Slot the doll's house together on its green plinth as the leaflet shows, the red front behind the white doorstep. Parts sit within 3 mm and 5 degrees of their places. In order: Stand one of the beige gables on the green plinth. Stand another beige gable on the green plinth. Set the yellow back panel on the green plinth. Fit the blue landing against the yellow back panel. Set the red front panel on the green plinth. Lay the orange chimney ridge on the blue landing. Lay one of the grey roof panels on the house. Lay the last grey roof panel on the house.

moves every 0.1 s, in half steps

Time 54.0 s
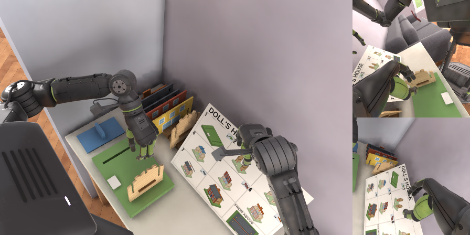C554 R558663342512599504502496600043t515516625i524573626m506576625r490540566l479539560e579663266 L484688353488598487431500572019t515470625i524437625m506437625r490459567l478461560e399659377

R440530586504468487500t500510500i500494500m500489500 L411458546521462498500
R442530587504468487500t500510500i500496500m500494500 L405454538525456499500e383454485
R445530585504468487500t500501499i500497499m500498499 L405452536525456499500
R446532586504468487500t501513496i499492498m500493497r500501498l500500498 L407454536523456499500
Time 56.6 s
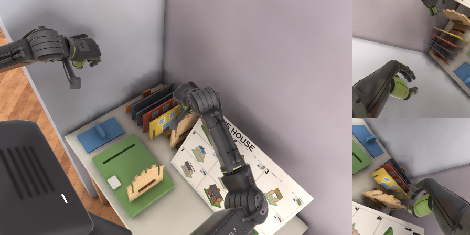C554 R524689398530592525437500577017t515531624i523563625m506563625r490540566l479539559e557673307 L441655411471587540420500441019t515470625i524437625m506437625r490459566l478461560e364638370

hold
R501496496
hold
hold
R499528496
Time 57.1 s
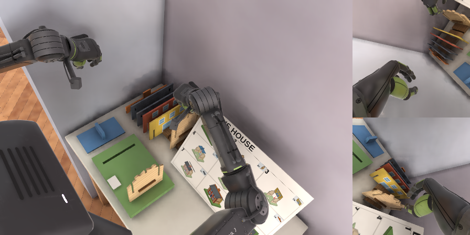C554 R524689398530592525437500577017t515531624i523563625m506563625r490540566l479539559e557673307 L442655411471587540420500441019t515470625i524437625m506437625r490459566l478461560e364638370

R499556496498500499500
R501566496
R501562496t500505500i500496500m500495500
R499546496
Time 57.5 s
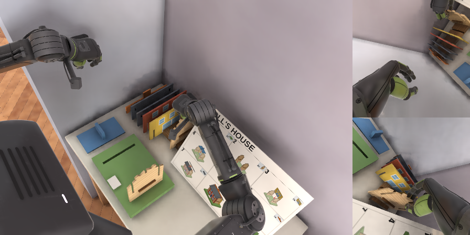C554 R524703397531592524437501577013t515533624i524561625m506561625r490540566l479539559e556679304 L442655411471587540420500441019t515470625i524437625m506437625r490459566l478461560e365638370

R499524496t500505500i500495500m500495500
R501508498t500504500i500495500m500495500
R501504498t500504500i500495500m500495500
R501502498t500504500i500495500m500495500
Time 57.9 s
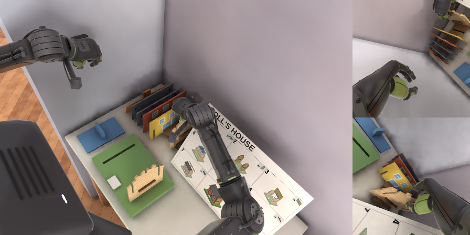C554 R524706397531592524437501577003t515537625i524556626m506555626r490540566l479539559e556681303 L442655411471587540420500441019t515470625i524437625m506437625r490459566l478461560e365638370

Rt499500500i500495500m500500499
Rt500505498i500498499m500498498
Rt501511496i499497498m500496498r500500498l500500498
Rt502516494i498496497m500494497r500500497
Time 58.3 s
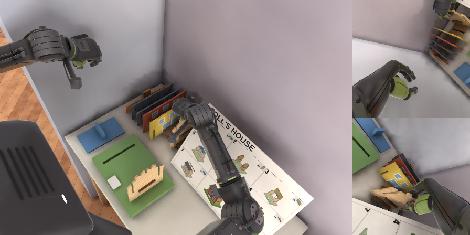C554 R524706397531592524437501577002t515538624i524555625m507555625r490540565l479539558e556681302 L442655411471587540420500441019t515470625i524437625m506437625r490459566l478461560e365638370

R499496498t502514495i498494497l501500497
R499488498m499493497r500500497
R499478498t501512496r500500497l501501497
R501472498i499494498
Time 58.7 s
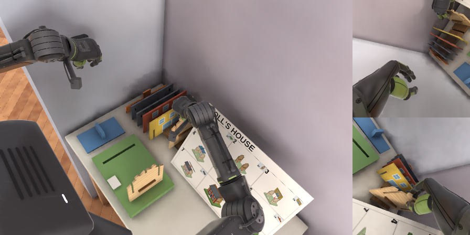C554 R524703397531592524437501577001t515538624i523555625m506554625r491540561l479540555e556680303 L442655411471587540420500441019t515470625i524437625m506437625r490459566l478461560e365638370

R501470496r500500497l500500498
R499466498l500500498
R501468498r499501497l500500498
R501478498
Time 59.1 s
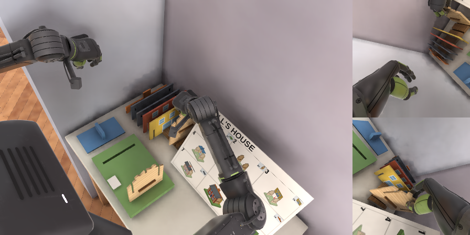C554 R524697397531592524437501577001t515538624i524555625m506554625r490540558l479540553e556678304 L442655411471587540420500441019t515470625i524437625m506437625r490459566l478461560e365638370

hold
Rr500501499l500501499
hold
hold
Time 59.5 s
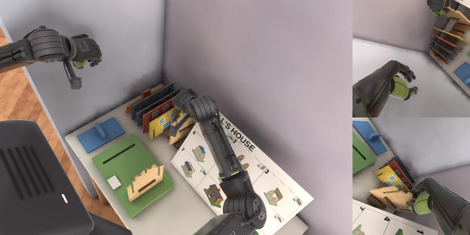C554 R524697397531592524437501577001t515538624i524555625m506554625r490541557l478541552e556677305 L442655411471587540420500441019t515470625i524437625m506437625r490459566l478461560e364638370

R456496480497498495500r500501499l500501499 L488476469492500493500
R411494462497498491500 L476456440483500486500
R391490454497498489500 L467448429480500483500
R393492453495498488500 L467450429478500483500
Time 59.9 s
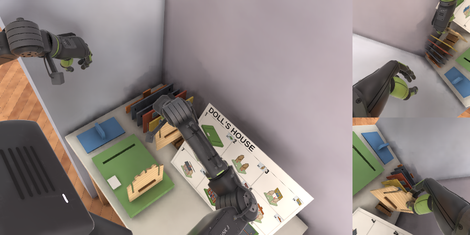C554 R506696390537590523436507576001t515538624i524555625m506554625r490542556l478542551e552678309 L437647399480593529420501441019t515470625i524437625m506437625r490459566l478461560e359636367

R396492456495500490500 L471450430477500485500
R399490461497500491500 L476454436479500487500
R397488466498498493500 L485470460486500491500
R397488475497498495500e437480550
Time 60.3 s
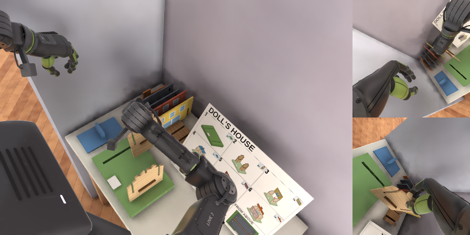C554 R483694382542588521436513576001t515538624i524555625m506554625r490542556l478542551e540679318 L432640388487598518419501441019t515470625i524437625m506437625r490459566l478461560e354633363

R394488484e434466553
R395486493499500498500e427470549
R409490497e429476539 L501498496
R425496498e449470530
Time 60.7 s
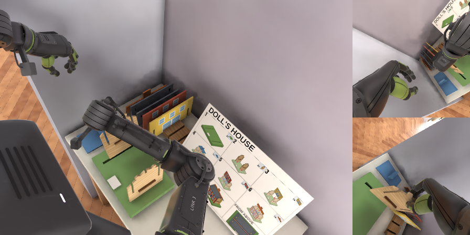C554 R462692381544587520436515575001t515538624i524555625m506554625r490542556l478542551e524672329 L432640389487598518419500441019t515470625i524437625m506437625r490459566l478461560e355633364

R455504497e473472519
R480510498e491486508
Re499496502
hold
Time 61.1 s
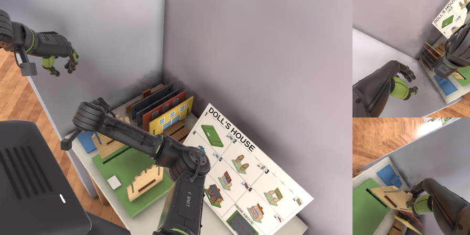C554 R457694381544588520436515575001t515538624i524555625m506554625r490542556l478542551e521668331 L432640388487598518419500441019t515470625i524437625m506437625r490459566l478461560e355633364

R501498496
hold
hold
hold
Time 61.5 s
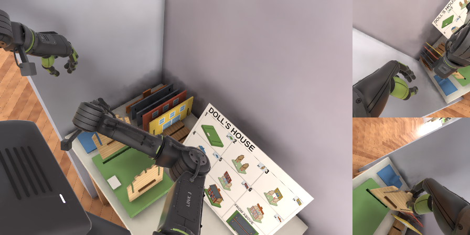C554 R457694381544588520436515575001t515538624i524555625m506554625r490542556l478542551e521668331 L432640388487598518419500441019t515470625i524437625m506437625r490459566l478461560e355633364

hold
hold
hold
R502498499 L503496497
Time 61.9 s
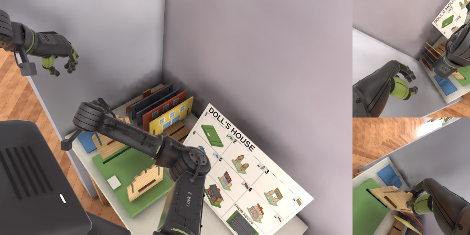C554 R457694381544588520436515575001t515538624i524555625m506554625r490542556l478542551e521669331 L432640388487598518419500441019t515470625i524437625m506437625r490459566l478461560e355633364

hold
hold
hold
R501508496500498500500e504498499 L501498496
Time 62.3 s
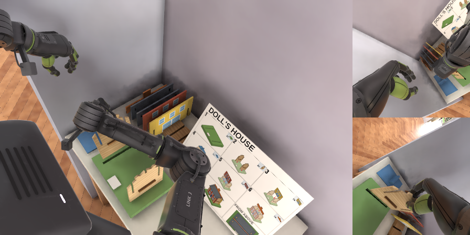C554 R457695381544588520436515575001t515538624i524555625m506554625r490542556l478542551e521669331 L432640388487598518419500441019t515470625i524437625m506437625r490459566l478461560e355633364

R504518495e511498497
R506522495500498500500e513496498
R506522495500498500500e513496498
R503512497
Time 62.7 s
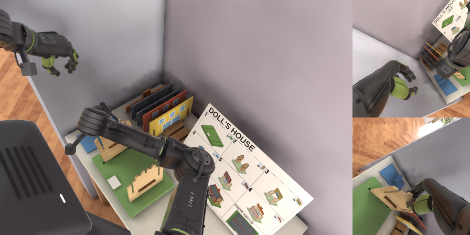C554 R458700381544588520435515574001t515538624i524555625m506554625r490542556l478542551e524668330 L432640388487598518419500441019t515470625i524437625m506437625r490459566l478461560e355633364

hold
hold
hold
hold
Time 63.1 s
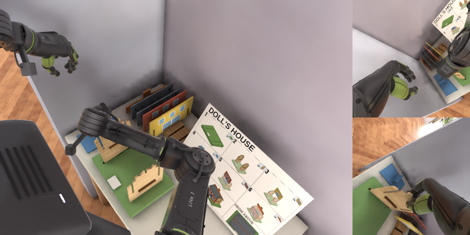C554 R458700381544588520435515574001t515538624i524555625m506554625r490542556l478542551e524668330 L432640388487598518419500441019t515470625i524437625m506437625r490459566l478461560e355633364

R499502498
R497508497
R499506498502500501500
R501502496506500502500
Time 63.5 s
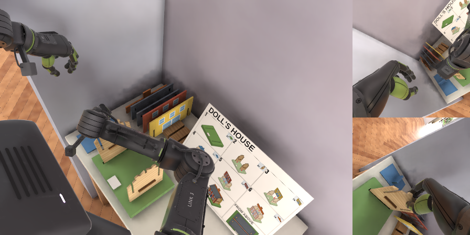C554 R457701381543588522435514574001t515538624i524555625m506554625r490542556l478542551e524669330 L432640388487598518420500441019t515470625i524437625m506437625r490459566l478461560e355633364

R507500490507500504500
R512500483508500507500
R509500486506500506500
hold
